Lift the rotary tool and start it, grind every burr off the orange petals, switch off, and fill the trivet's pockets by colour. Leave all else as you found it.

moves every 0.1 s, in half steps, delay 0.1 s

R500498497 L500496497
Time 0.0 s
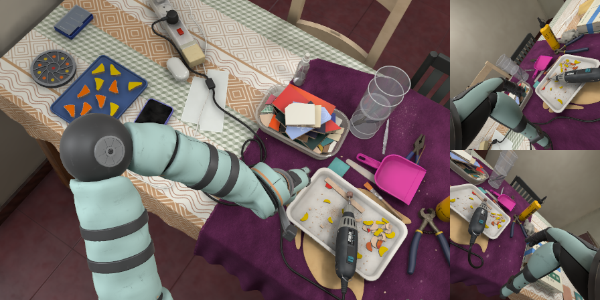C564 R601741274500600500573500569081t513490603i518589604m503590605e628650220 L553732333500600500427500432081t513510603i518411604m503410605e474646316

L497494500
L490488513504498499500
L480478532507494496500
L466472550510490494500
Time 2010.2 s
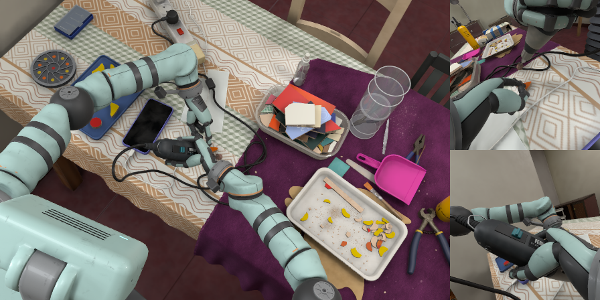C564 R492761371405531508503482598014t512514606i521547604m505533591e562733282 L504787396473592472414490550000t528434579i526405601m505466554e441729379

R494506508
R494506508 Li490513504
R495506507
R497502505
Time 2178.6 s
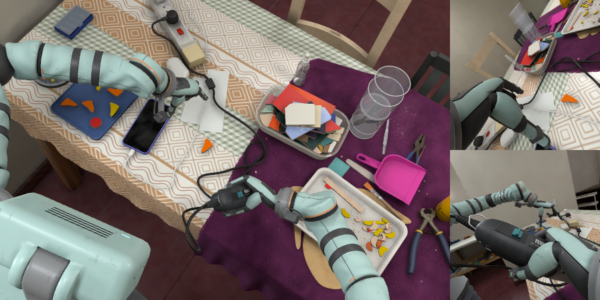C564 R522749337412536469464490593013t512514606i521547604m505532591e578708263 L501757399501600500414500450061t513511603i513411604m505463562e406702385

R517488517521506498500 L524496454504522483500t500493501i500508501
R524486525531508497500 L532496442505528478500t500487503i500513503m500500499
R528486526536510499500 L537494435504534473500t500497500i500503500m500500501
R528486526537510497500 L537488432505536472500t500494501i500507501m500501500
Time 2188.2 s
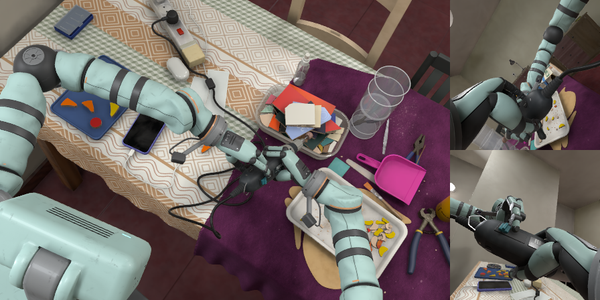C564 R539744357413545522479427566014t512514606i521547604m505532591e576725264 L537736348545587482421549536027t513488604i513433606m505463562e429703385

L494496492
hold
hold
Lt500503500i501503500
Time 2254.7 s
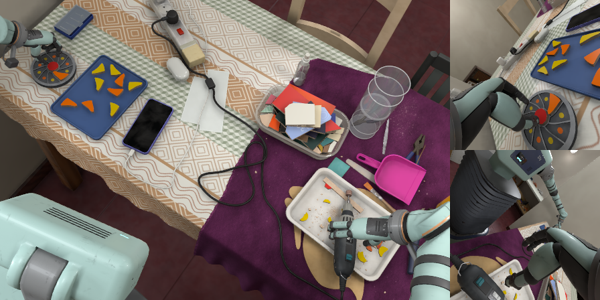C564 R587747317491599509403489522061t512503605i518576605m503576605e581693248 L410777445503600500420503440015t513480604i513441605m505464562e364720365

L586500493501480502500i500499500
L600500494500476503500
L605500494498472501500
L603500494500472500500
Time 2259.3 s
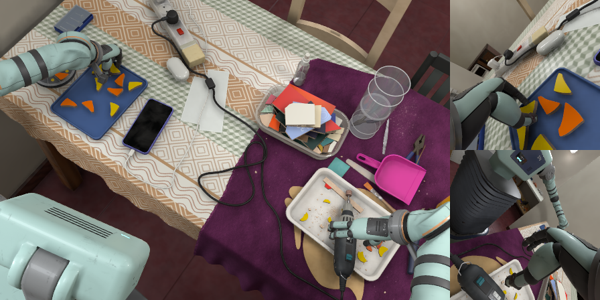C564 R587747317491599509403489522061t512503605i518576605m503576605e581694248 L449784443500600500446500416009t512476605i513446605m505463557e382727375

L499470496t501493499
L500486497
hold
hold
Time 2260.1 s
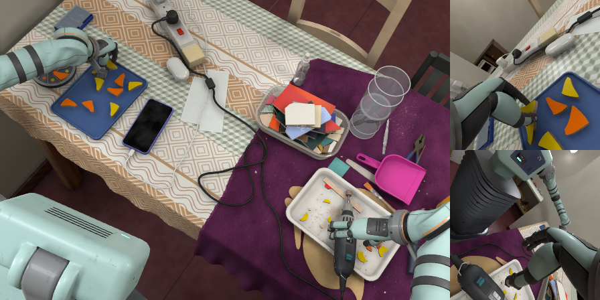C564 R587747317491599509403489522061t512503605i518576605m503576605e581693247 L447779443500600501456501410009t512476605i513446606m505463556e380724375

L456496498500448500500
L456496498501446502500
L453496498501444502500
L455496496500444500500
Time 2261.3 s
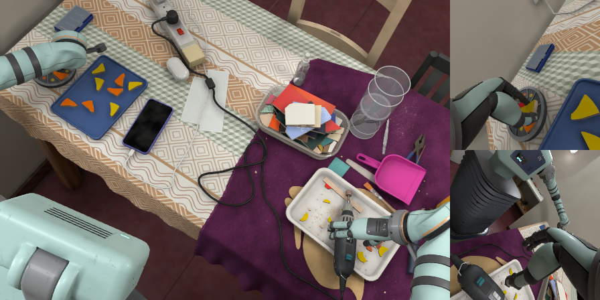C564 R587747317491599509403489522061t512503605i518576605m503576605e581693247 L419781443499600501566502425009t513476605i513446606m505463556e379723375

L497516497
L499508498
L499502498
hold
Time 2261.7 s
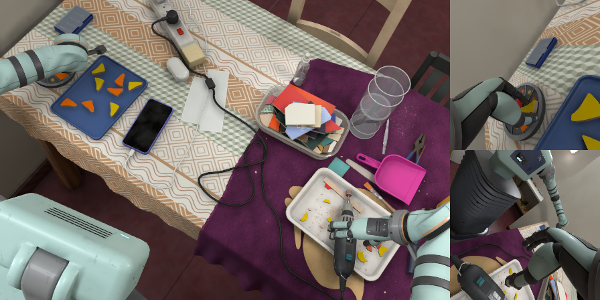C564 R587747317491599509403489522061t512503605i518576605m503576605e581693247 L418784443499600501567501426009t513476605i513446606m505463556e380725375

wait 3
L500496497
L500494497
L500494497
hold
hold
L499498498500502500500
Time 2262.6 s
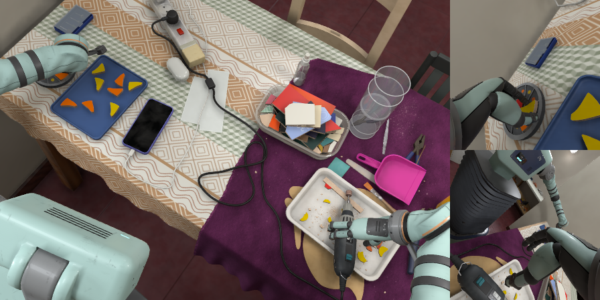C564 R587747317491599509403489522061t512503605i518576605m503576605e581693247 L418784443499600501567501426009t513476605i513446606m505463556e380725375

L497498497501504502500
hold
hold
hold
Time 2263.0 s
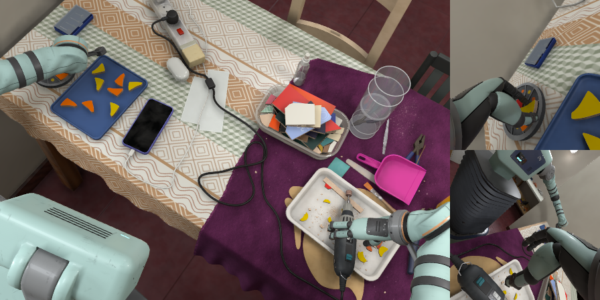C564 R587747317491599509403489522061t512503605i518576605m503576605e581693247 L418784443498600502566502425010t513477605i513446606m505463556e379725375

Lt500497499i500503499
Lt500499500i500501500
Lt500501500i500499500
Lt500502500i500498500
Lt500502500i500498500
Lt500503500i500497500
Lm500500502
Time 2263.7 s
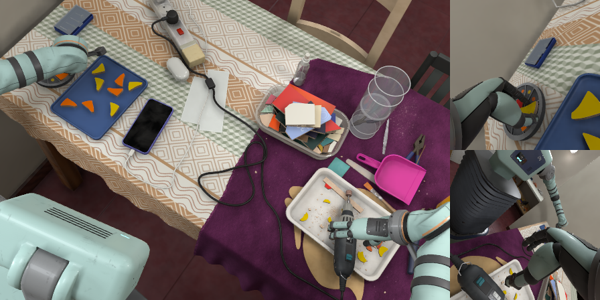C564 R587747317491599509403489522061t512503605i518576605m503576605e581693247 L418784443498600502566502425012t513479605i513444606m505463556e379725375

Lt500501499
Lt500499499i500500499
Lm500500502
hold
Lm500500502
Lm500500502
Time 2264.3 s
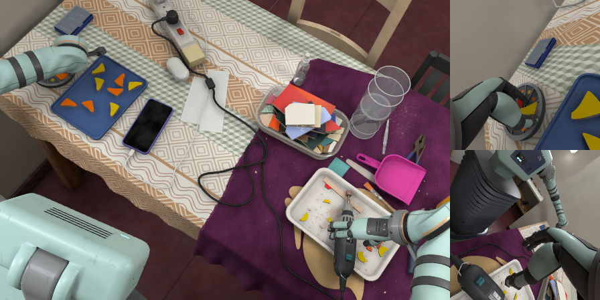C564 R587747317491599509403489522061t512503605i518576605m503576605e581693247 L418784443498600502566502425014t513479604i513442605m505464561e379725375

Lm500500502
Lm500500502
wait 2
L500486497
L500472497e500482503
L499460498
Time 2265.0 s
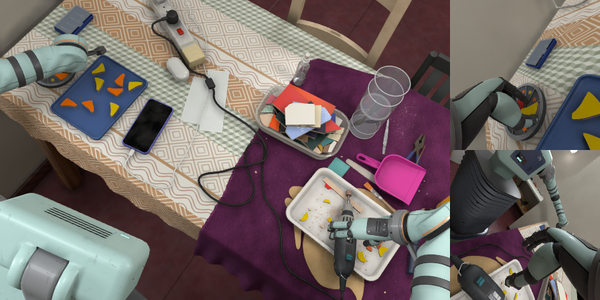C564 R587747317491599509403489522061t512503605i518576605m503576605e581693247 L418783443498600502566502425014t513479604i513442605m505464562e379724375

L499458498
L499470498
hold
hold
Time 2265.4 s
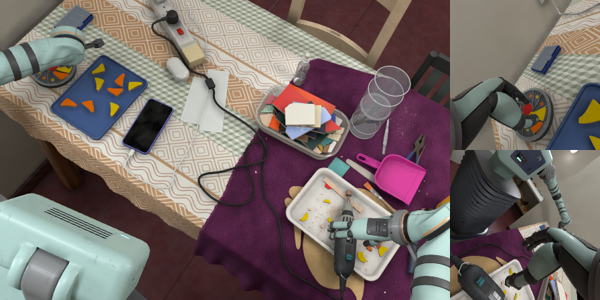C564 R587747317491599509403489522061t512503605i518576605m503576605e581693247 L418776443498600502566502425014t513479604i513442605m505464562e378719375

hold
L492512494499500498500
L485524492497500497500
L486524493
L490522495499500498500
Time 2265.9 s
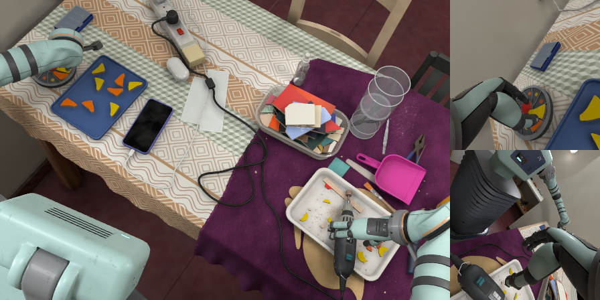C564 R587747317491599509403489522061t512503605i518576605m503576605e581693247 L417779442499600500566501424014t513479604i513442605m505464562e377720374

L496514495
L500506494
L505500493
L505498493
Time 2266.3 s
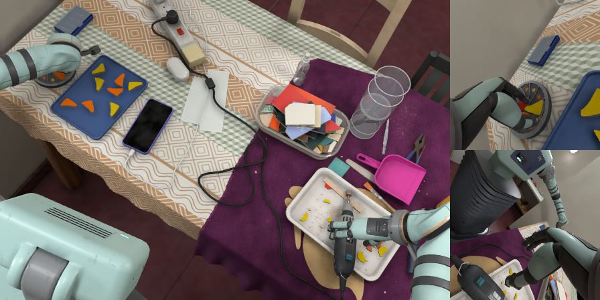C564 R587747317491599509403489522061t512503605i518576605m503576605e581693247 L416783442500600500566500424014t513479604i513442605m505464562e377721374

L505496493
L503494495
L505488496
L505480496
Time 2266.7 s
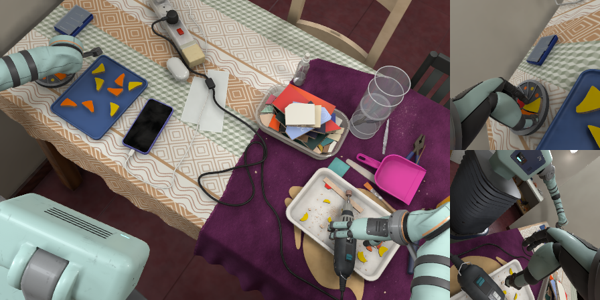C564 R587747317491599509403489522061t512503605i518576605m503576605e581693247 L417783441500600500566500424014t513479604i513442605m505464562e377721374

L505468493
L506460492
L505472493
hold
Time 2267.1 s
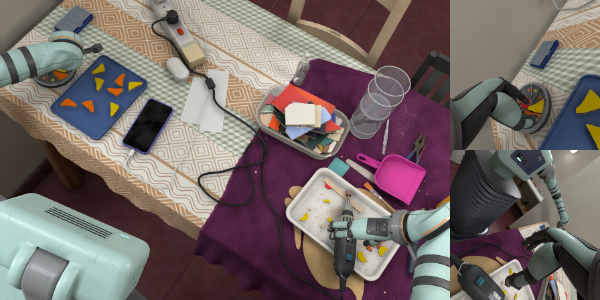C564 R587747317491599509403489522061t512503605i518576605m503576605e581693247 L418777440500600500566500424014t513479604i513442605m505464562e376718374

hold
hold
hold
L489504493
L477514488
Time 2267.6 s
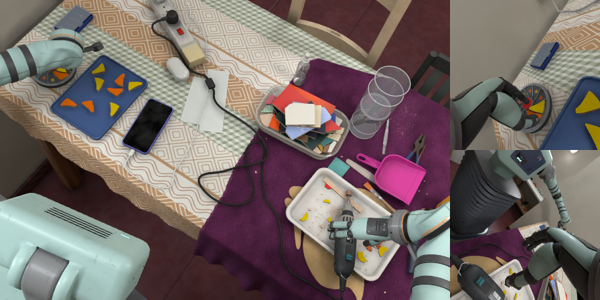C564 R587747317491599509403489522061t512503605i518576605m503576605e581693247 L418777440500600500566500424014t513479604i513442605m505464562e376718374

L473518486
L475520489
L486518493
L496512495
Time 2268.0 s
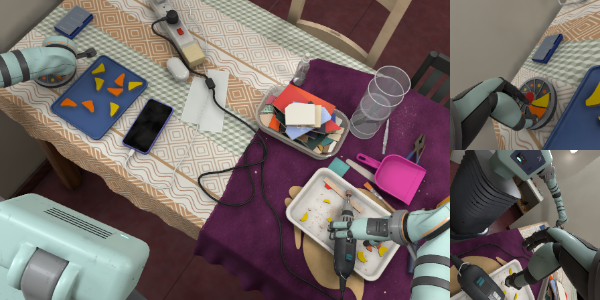C564 R587747317491599509403489522061t512503605i518576605m503576605e581693247 L413781438500600500565500424014t513479604i513442605m505464562e373718372

L502506499
L504500502
L506496500
L504496499
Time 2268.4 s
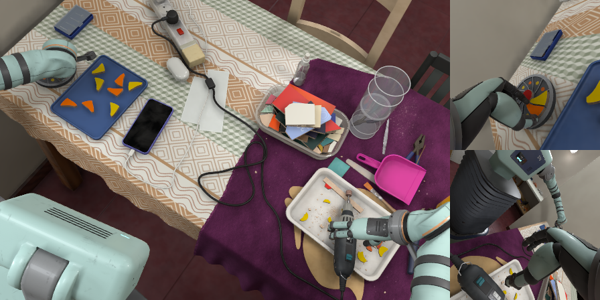C564 R587747317491599509403489522061t512503605i518576605m503576605e581693247 L414783438500600500566500424014t513479604i513442605m505464562e374719372

L504496502
L504494502
L504488499
L504478499
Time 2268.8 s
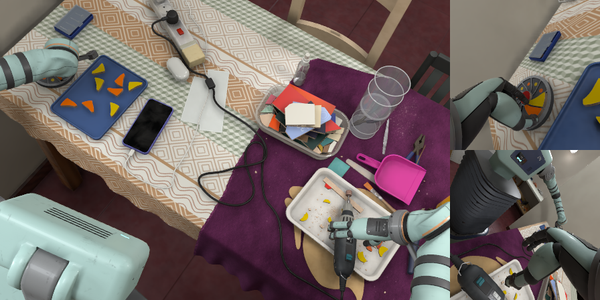C564 R587747317491599509403489522061t512503605i518576605m503576605e581693247 L415783438500600500566500424014t513479604i513442605m505464562e374719373

L506466500
L507462502
L506474500
hold
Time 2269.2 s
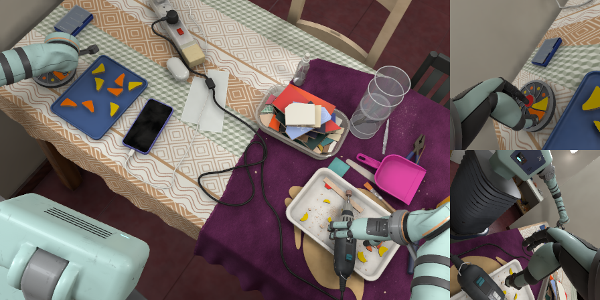C564 R587747317491599509403489522061t512503605i518576605m503576605e581693247 L416777439500600500566500424014t513479604i513442605m505464562e375717373

hold
hold
L513498494500506500500t500501500
L529498488500512500500
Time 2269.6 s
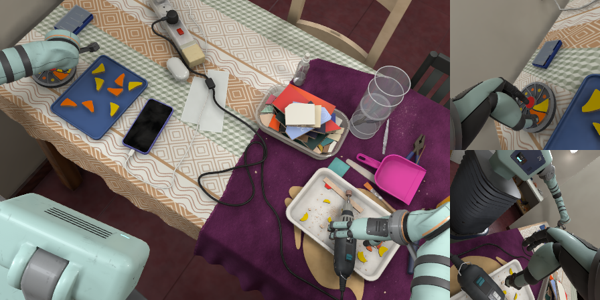C564 R587747317491599509403489522061t512503605i518576605m503576605e581693247 L417777439500600500564500423014t513479604i513442605m505464562e375717373

L553498479502522499500
L576500472502532499500
L591502468500536500500
L594502465500538500500
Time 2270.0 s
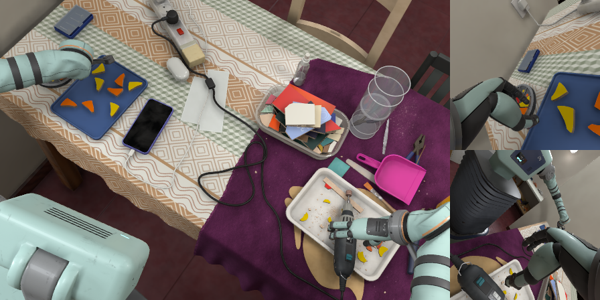C564 R587747317491599509403489522061t512503605i518576605m503576605e581693247 L430777434500600500549500413015t513480604i513442605m505464562e377720374

L592500466500538500500
L583500469500534500500
L562500477499526498500
L537500485499516498500
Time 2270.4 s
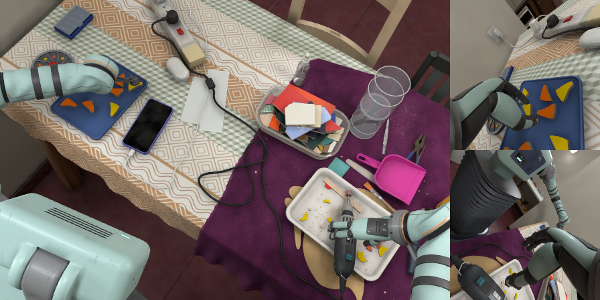C564 R587747317491599509403489521061t512503605i518576605m503576605e581693247 L449778428500600500525500403015t513480604i513442605m505464562e384726377

L516498491502508499500
hold
hold
hold
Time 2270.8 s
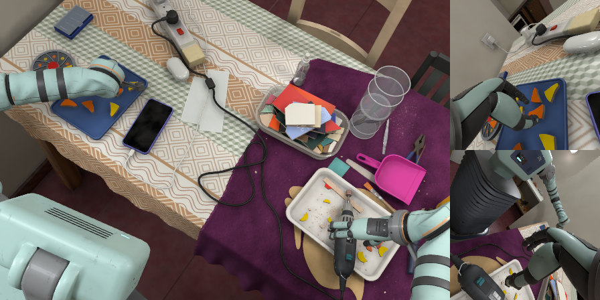C564 R587747317491599509403489522061t512503605i518576605m503576605e581693247 L453779426500600500519500402015t513480604i513442605m505464562e386727378

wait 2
L499508498
L497522500
L498528501
L498526501499500498500
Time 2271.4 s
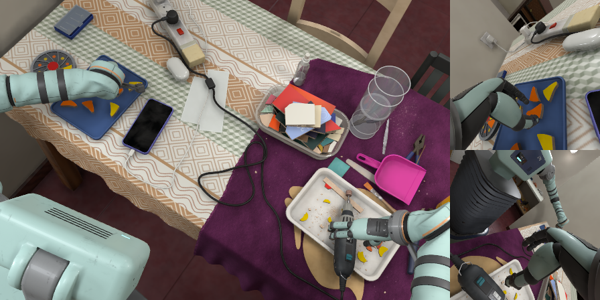C564 R587747317491599509403489522061t512503605i518576605m503576605e581693247 L452781427500600500519500402015t513480604i513442605m505464562e386729377

L499520498
L499512498
L499504498
hold
